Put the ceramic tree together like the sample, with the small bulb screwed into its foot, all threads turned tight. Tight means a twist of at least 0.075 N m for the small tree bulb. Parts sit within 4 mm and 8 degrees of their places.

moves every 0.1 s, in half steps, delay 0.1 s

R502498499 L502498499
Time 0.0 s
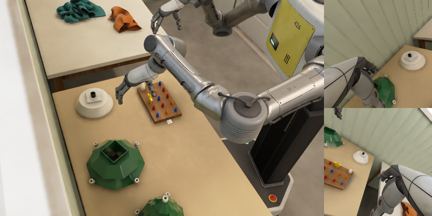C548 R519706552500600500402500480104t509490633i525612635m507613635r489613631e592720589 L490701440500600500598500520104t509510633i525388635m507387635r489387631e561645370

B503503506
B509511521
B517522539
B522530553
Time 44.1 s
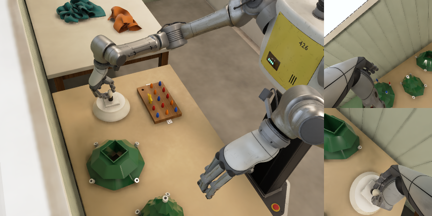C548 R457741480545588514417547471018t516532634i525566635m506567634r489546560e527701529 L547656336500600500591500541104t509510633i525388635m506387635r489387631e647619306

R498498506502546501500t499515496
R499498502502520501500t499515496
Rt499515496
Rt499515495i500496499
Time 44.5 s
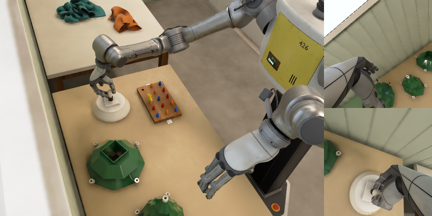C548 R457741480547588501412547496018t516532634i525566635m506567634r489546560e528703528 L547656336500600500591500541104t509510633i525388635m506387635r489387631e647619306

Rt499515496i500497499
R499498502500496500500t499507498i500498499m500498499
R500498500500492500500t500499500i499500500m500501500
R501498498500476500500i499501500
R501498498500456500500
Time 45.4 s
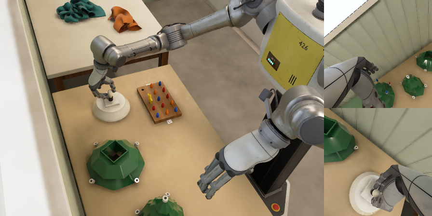C548 R457742480538588527428547449024t515528634i525568635m506569634r489546560e525698531 L547656336500600500591500541104t509510633i525388635m506387635r489387631e647619306

R509496496500388500500t500498500i501505501m501505501r500497507
R511496499500388500500r500498507
R513498499500390500500t500501500r500499506
R512496503498390499500r500500504
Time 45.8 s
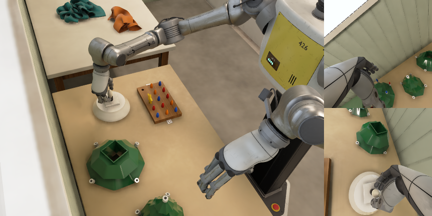C548 R457742479507588547486547413032t515526634i526574636m507574635r489543567e522692533 L547656336500600500591500541104t509510633i525388635m506387635r489387631e647619306

R513498505498390499500
R513498507500390500500
R511498507500390500500r500500501
R508498508501390498500
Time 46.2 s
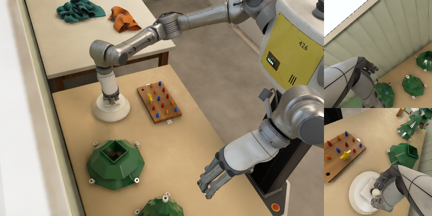C548 R458741480471588537553547429031t515527634i526574636m507574635r489543571e520687536 L547656336500600500591500541104t509510633i525388635m506387635r489387631e647619306

R508498510501390498500
R505498512500390500500
R503498513500392500500
R501498513500392500500
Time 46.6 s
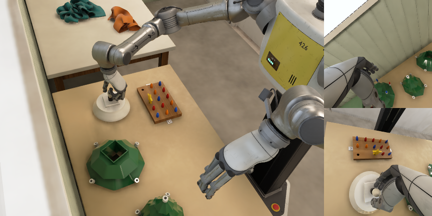C548 R458742480453588506587547488031t515527634i526574636m507574635r489543571e519682539 L547656336500600500591500541104t509510633i525388635m506387635r489387631e647619306

R501498511500402500500
R500498508500422500500
R501498504500450500500
hold
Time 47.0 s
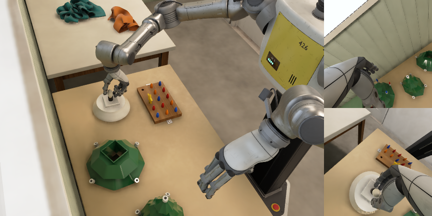C548 R458741481459588477577547543031t515527634i526574636m507574635r489543571e518678543 L547656336500600500591500541104t509510633i525388635m506387635r489387631e647619306

R502498501
hold
R502498501500500500500t500501500i500498500
Rt501504500i500495500m500496500
Rt501507500i500494500m500493500
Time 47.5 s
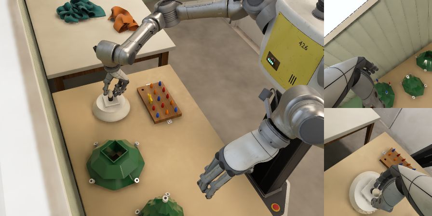C548 R458741481460588475575547547029t515528634i526572636m507574635r489543571e518678543 L547656336500600500591500541104t509510633i525388635m506387635r489387631e647619306

Rt501505500i500494500m500490500
Rt501504500i500494500m500495500
Rt500501499i499498499m500500499
Rt501514496i498493497m499495497r500501498
Rt503525491i498488495m499490495r500500497
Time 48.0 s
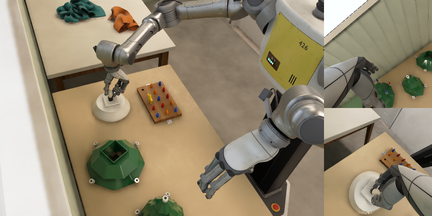C548 R459741481460588475575547547021t515531634i526568636m507568635r489543571e518678543 L547656336500600500591500541104t509510633i525388635m506387635r489387631e647619306

Rt502523492i498489496r500500497
R502498501500514500500t502521493r500500497
R504498499500536500500t501520494i498489497r500500497
R505498497500564500500t501520494r500500497
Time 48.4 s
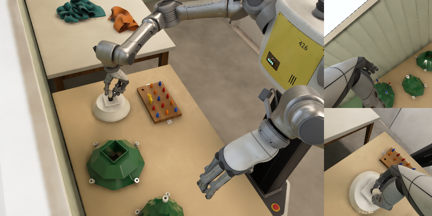C548 R458741481459588478578547541017t516534634i525567635m506567635r489544567e518679542 L547656336500600500591500541104t509510633i525388635m506387635r489387631e647619306

R504498493500586500500t501520493m500492497r500500497
R502498492500598500500t501521493r500501497
R500498492499602502500t501522492i498488496m500491496r500501497e505530474
R500500492499604502500t501522492r500501497
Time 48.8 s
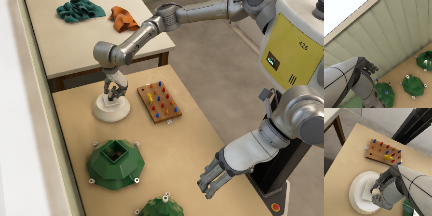C548 R458741480454588506588547488017t516534634i526567636m506567635r489544564e519683538 L547656336500600500591500541104t509510633i525388635m506387635r489387631e647619306

R498498493500604500500t501522493r500501498
R498498493500602500500t501522493r500501498
R495498495499602502500t502525491i497487495m500490496r500502499
R495498495499602502500t502528489i497486495m500489495
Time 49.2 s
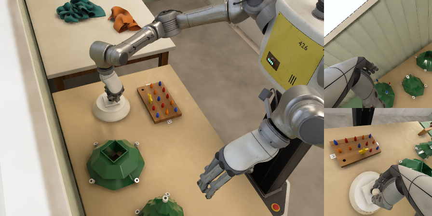C548 R458742480471588537556547432017t516533634i526566635m506566634r489545561e520688534 L547656336500600500591500541104t509510633i525388635m506387635r489387631e647619306

R495498497499602502500t502529488i497485494
R494498498499604502500t502529488m500488495
R494498500499604502500t502530488
R493498502499602502500t502530488i496487495
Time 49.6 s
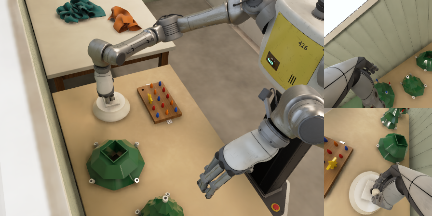C548 R457742480503588547495547412016t516534634i527565635m507566634r489547560e522692533 L547656336500600500591500541104t509510633i525388635m506387635r489387631e647619306

R495498503501604502500t502529488
R495498503502594501500t502530488
R497500503502574501500t502530488
R499500502501548502500t502530488
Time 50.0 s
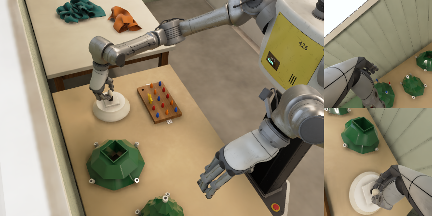C548 R457741480533588533441547434016t516533634i526565635m507566635r489547560e525697532 L547656336500600500591500541104t509510633i525388635m506387635r489387631e647619306

Rt502530488
Rt502530488i497488496
Rt502530487
Rt502529488i498489496m499488495
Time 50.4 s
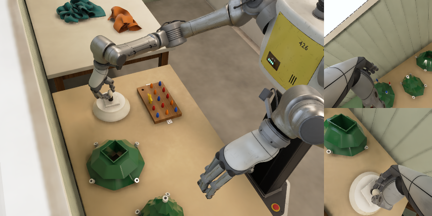C548 R457742480536589528431546444017t516533634i526565635m507567635r489547560e525698532 L547656336500600500591500541104t509510633i525388635m506387635r489387631e647619306

R500500500502504499500t501515496i499495499m499494498
R500500500502508499500t500501500i499500500m500501500
R500498500502510501500t500499500i499501500
R500498500502510501500i500502500
R501494502500508500500t500501499m500502500
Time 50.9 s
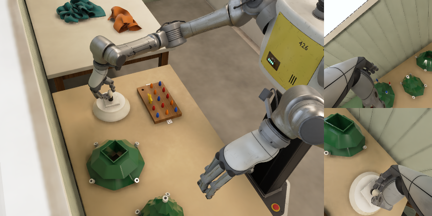C548 R457742480538588527428547448020t515530635i526566635m507567635r489547560e525698531 L547656336500600500591500541104t509510633i525388635m506387635r489387631e647619306

R501484502t500500499i500502500m500502500
R502464499499500502500t499496499i500505500m500506500r500499501
R504442493499498502500t499493499i500509500m500509500r500498505
R509428473497496505500t499491500i500512500m500511500r500499506
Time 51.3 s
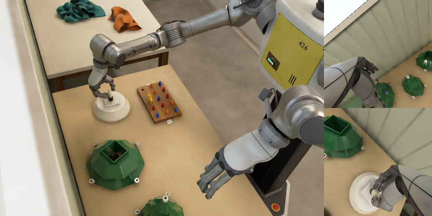C548 R457737479538589526427546450026t515528634i526569635m507571635r489546561e524696531 L547656336500600500591500541104t509510633i525388635m506387635r489387631e647619306

R513426450492494508500t498491500i500513500m500511500r500499506
R517438426489492512500t498490501i499513501m500511501r500499506
R521454410488492513500t498490500i500512500m500511500
R524468401488492513500t498489500i500511500m499512500r500499503
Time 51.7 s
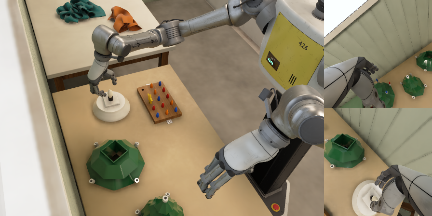C548 R459723467531593522426538444053t513517634i526585635m507585635r489544569e522696527 L547656336500600500591500541104t509510633i525388635m506387635r489387631e647619306

R522478398488492515500t498489500i500511500m499512500
R523488396486490515500t498490500i500510500m500510500
R523494396486490515500m500506500
R525504397486492513500
